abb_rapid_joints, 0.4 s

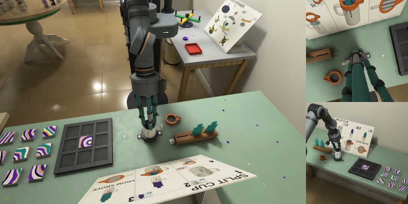R joints 33 -33 43 98 -5 19 -35, 700 -89 920, 38 0 -92, 46 -86 20, 37. Torso joints 787. Camera 1018 -137 1427, -63 12 -76, 19 98 0
MoveAbsJ [33.0,-32.6,42.6,98.4,-5.2,19.0,-34.8], vmax, fine, tool0;
g_MoveTo 37.1;
Set_torso [786.7];

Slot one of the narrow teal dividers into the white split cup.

MoveAbsJ [32.2,-32.0,39.1,97.5,-6.6,24.0,-35.8], vmax, fine, tool0;
